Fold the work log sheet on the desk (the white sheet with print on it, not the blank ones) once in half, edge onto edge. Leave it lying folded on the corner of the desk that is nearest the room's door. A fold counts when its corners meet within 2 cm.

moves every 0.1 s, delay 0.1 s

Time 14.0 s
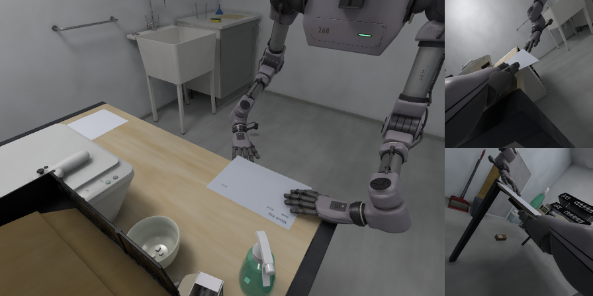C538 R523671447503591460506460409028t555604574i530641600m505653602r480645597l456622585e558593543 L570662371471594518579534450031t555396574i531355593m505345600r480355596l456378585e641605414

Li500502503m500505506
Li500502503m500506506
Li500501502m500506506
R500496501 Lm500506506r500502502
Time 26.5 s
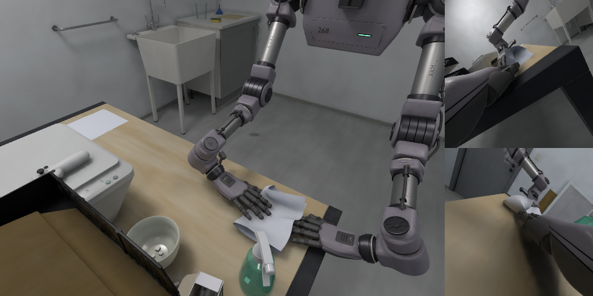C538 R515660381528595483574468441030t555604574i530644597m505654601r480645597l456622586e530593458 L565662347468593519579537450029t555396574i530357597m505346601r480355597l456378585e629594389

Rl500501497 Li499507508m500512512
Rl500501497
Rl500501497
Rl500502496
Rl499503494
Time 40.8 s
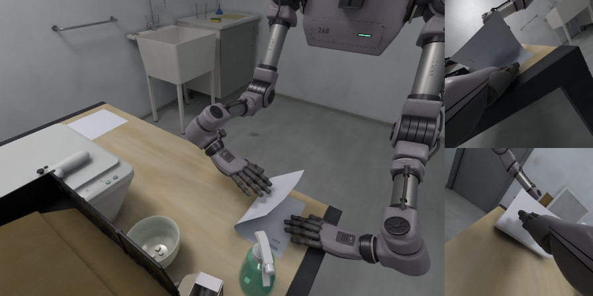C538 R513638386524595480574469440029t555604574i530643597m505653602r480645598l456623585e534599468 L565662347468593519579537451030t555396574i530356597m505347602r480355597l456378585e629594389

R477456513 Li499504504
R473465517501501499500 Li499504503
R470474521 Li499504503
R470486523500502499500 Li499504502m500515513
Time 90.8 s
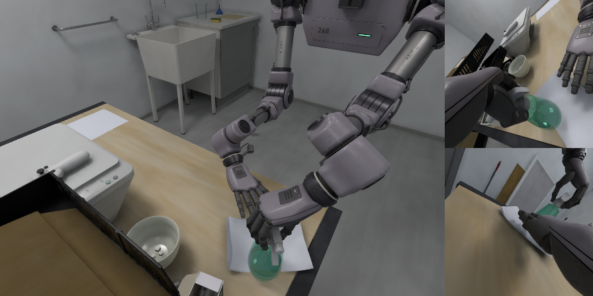C538 R520650373512595470537468413029t555604574i530643597m505653602r480644597l456623585e553602468 L524612325492599485599507489029t515475624i522431625m505431625r488437621l468436610e595578393

R500500500
hold
hold
hold
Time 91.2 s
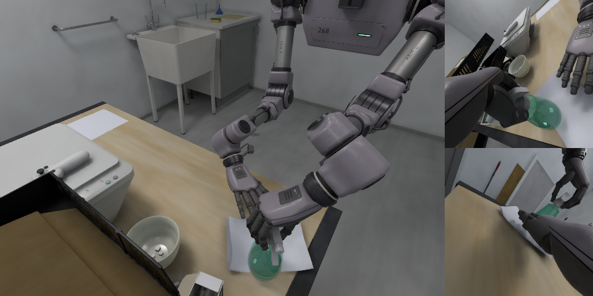C538 R520650372512595470537468413029t555604574i530643597m505654602r480644597l456623585e553602468 L524612325492599485599507489029t515475624i522431625m505431625r488437621l468436610e595578393

R498508496
R495516493
R494520491 Lt501485496
R494519492
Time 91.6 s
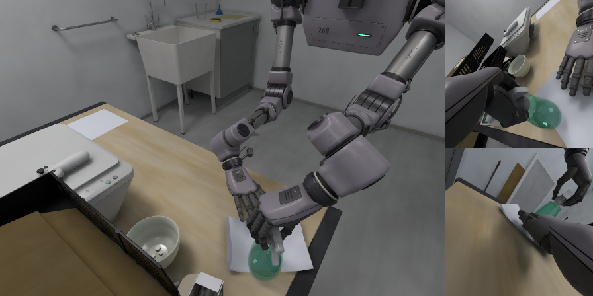C538 R519653371513595470537468413029t555604574i530643597m505654602r480644597l456623585e551601466 L524612325492599485599507489029t515475624i522431625m505431625r488437621l468436610e595578393

R496518493
R498515495
R499513497 L500499500
R499511498 L500497500
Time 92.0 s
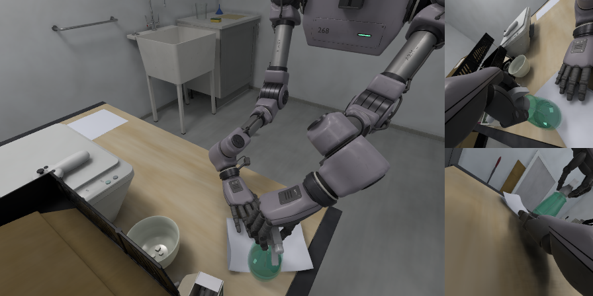C538 R517660368513595470537468413029t555604574i530643597m505654602r480644597l456623585e547599463 L524612325492599485599507489029t515475624i522431625m505431625r488437621l468436610e595578393

Rm500498502r500500501 L500494500
L500492500
R503504500m500496505r500498503 L500494500
R505504499i500497504m500495505
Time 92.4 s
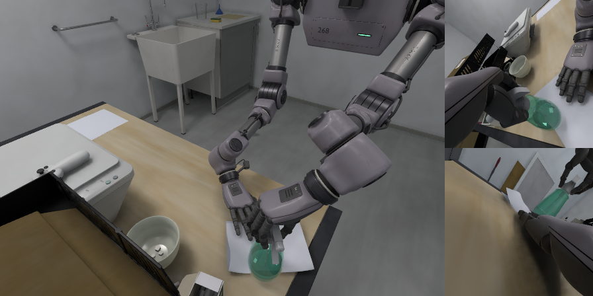C538 R517662367513594468537466414032t555604574i531645594m505656599r480646595l456623585e545599463 L524611325492599485599507490029t515475624i522432625m505431625r488437621l468436610e594578393

R507504498m500495506r500497503
R507504499i500497504m500495506r500497503 L500500499
R506505500i500496504m500495506r500497503 L500502499
Rm500494506r500497504 L500504500
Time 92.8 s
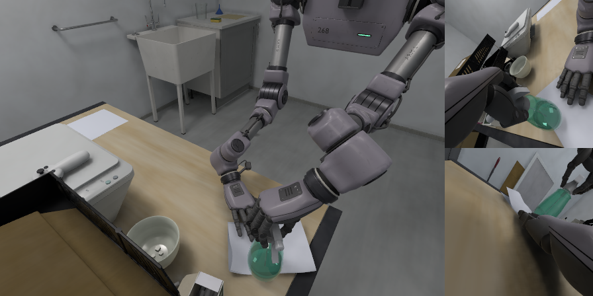C538 R518662366513594468536465414031t555604574i530645595m505655600r480645596l456623585e546599462 L523610325492599485599507489029t515475624i522432625m505431625r488437621l468436610e594578393

Ri499496504m500494507 L501505500
Ri499496504m500494507 L501505500
Ri499496505m500494507 L501503500
R502504503 L501502501
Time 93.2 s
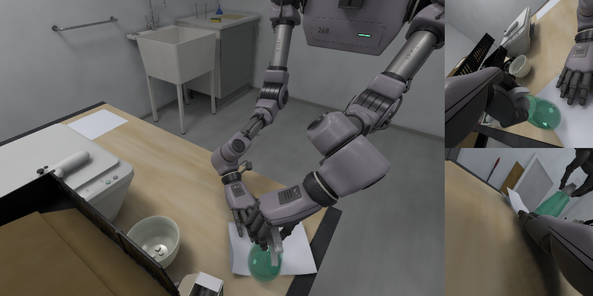C538 R519662365513594467536465414030t555604574i530644596m505655600r480645597l456623585e547599462 L523612325492599485599507489029t515475624i522432625m505431625r488437621l468436610e594578392

R502500504m500494507
R502494506m500494507
R502486509m500494506
R500478512i500500501r500501499
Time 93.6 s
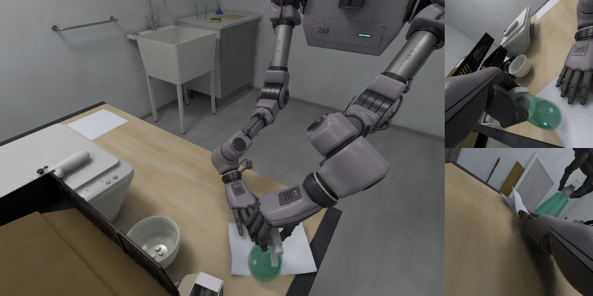C538 R519660366513594468536466413028t555604574i530641599m505652604r480643600l456623585e548599463 L524612325492599485599507489029t515475624i522431625m505431625r488437621l468436610e595578393

R499475513i500502497m500501498r500502498
R499477513i500503497m500505495
R500485509i500502497m500505495
R500495504r500500499
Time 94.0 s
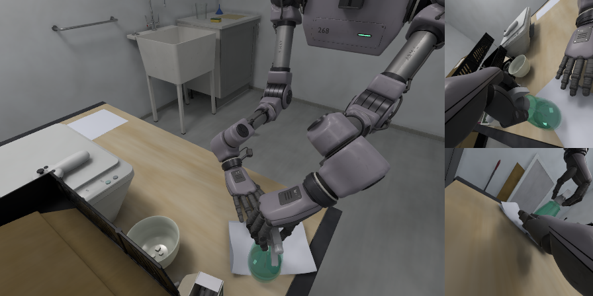C538 R519651371512594470537467413027t555604574i530642599m505650605r480645598l456623585e552601467 L524612325492599485599507489029t515475624i522432625m505431625r488437621l468436610e595578393

Rm500501498
Rm500501499
hold
hold
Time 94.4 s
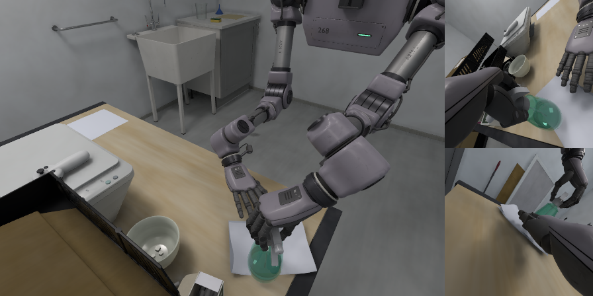C538 R519649372512595470537467413029t555604574i530643597m505653602r480644597l456623585e552602468 L524612325492599485599507489029t515475624i522432625m505431625r488437621l468436610e595578393

hold
L500501500t501489497i500507498m500505498
Lt500496499i500502499m500502499
Lt500501500i500499500m500499500
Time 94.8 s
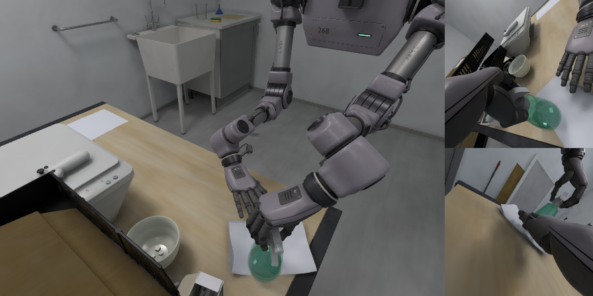C538 R519649372512595470537468413029t555604574i530643597m505654602r480645597l456623585e552602468 L524612325492599485599507489029t515475624i522432625m505431625r488437621l468436610e595578393

Lr500499500l500499500
Li500499500m500499500r500498500l500498500
Lt500501500i500499500m500499500
Lt500503500i500497500m500497500r500496500l499496500
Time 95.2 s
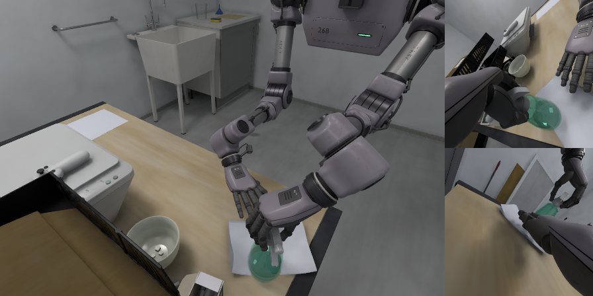C538 R519649372512595470537468413029t555604574i530643597m505654602r480645597l456623585e552602468 L524613325492599485599507489032t515477624i523430625m505429625r488436621l468435610e595578393

Lt500507500i501493500m500493500r499491500l498492500
Lt500510500i501491500m500491500r499488500l498488500
Lt500511500i501489500m500489500r499487500l497484500
Lr499488500l498490500
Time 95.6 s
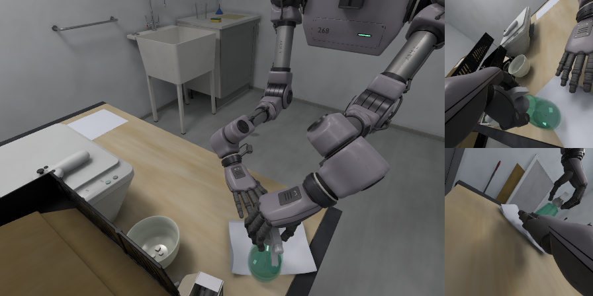C538 R519650373512595470537468413029t555604574i530643597m505654602r480645597l456623585e552602468 L524613325492599485599507489044t515483624i523424625m505423625r487428622l467428610e595578393

Ll499493500
Li500498500
Lr500498500
hold
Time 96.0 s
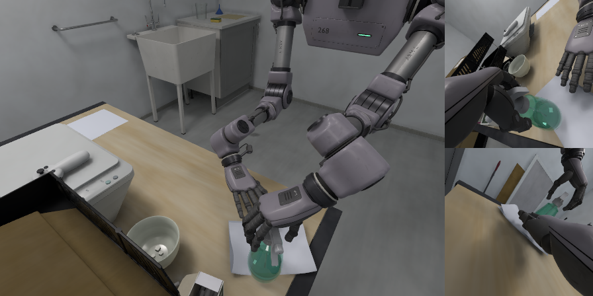C538 R519650373512595470537468413029t555604574i530643597m505654602r480645597l456623585e552602468 L524613325492599485599507489060t514491624i524416625m505416625r486415622l464415610e595578393

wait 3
R498494503 L500494501
R496488507 L501488502
R494483512 L501480503
R494482515 L502475504
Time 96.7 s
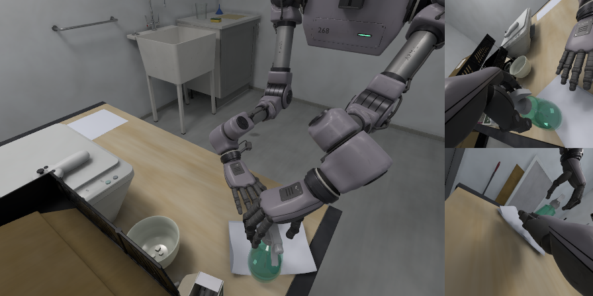C538 R518646374512595470537468413029t555604574i530643597m505654602r480645597l456623585e552602469 L524609325492599485599507489060t514491624i524416625m505416625r486415622l464416610e594578393

R493483516 L502468505
R492484517 L503465505
R490486518 L503464505
R490487519 L504465504
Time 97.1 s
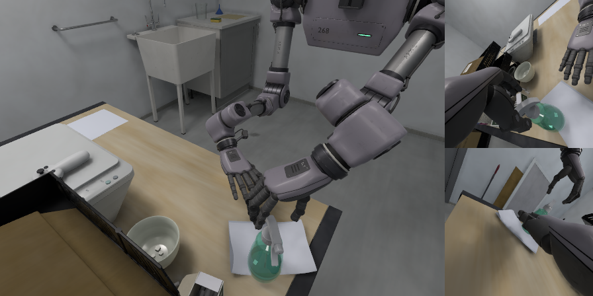C538 R515639381512595470537467413029t555604574i530643597m505654602r480645597l456623585e551604474 L525596327491598485599507489060t514491624i524416625m505416625r486415622l464416610e592577393

R490487520 L506467502
R490487520 L510471499
R490489520 L514475495
R489490521 L517479492
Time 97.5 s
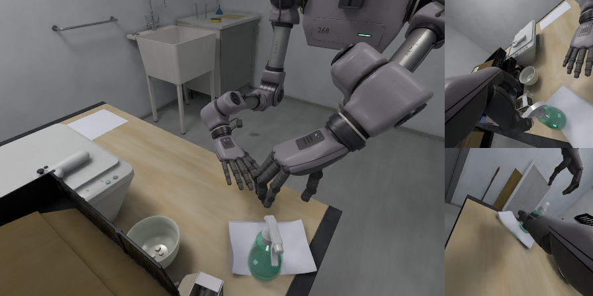C538 R510634389512595470537467413029t555604574i530643597m505654602r480645597l456623585e547605482 L528583328491598485599507489060t514491624i524416625m505416625r486415622l464416610e591574391

R488491523 L520482489
R488492523 L520486488
R489495520 L517491489
R491497516 L513495491
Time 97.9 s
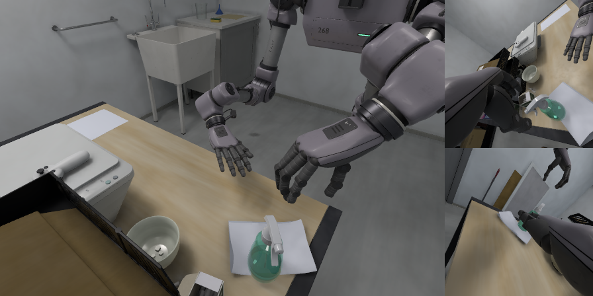C538 R505630399512595470537468413029t555604574i530643597m505654602r480645597l456623585e540605492 L536576323491598485599507489060t514491624i524416625m505416625r486415622l464416610e595573385

R494498509 L508498495
R498499504
hold
hold
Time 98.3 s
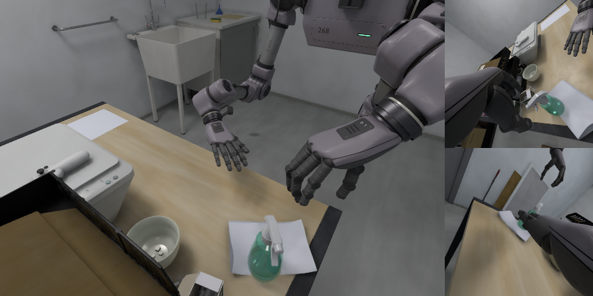C538 R503629402512595470537467413029t555604574i530643597m505654602r480645597l456623585e536605498 L539575322491599485599507489060t514491624i524416625m505416625r486415622l464416610e597573382

hold
hold
hold
hold
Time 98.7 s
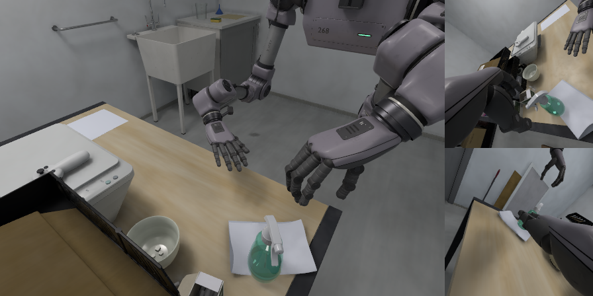C538 R503629402512595470537468413029t555604574i530643597m505654602r480645597l456623585e536605498 L539575322492599485599507489060t514491624i524416625m505416625r486415622l464416610e597573383

hold
hold
hold
hold
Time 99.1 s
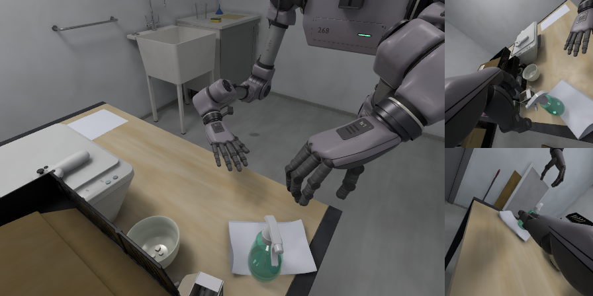C538 R503629402512595470537468413029t555604574i530643597m505654602r480645597l456623585e536605498 L539575322492599485599507489060t514491624i524416625m505416625r486415622l464416610e597573383

done
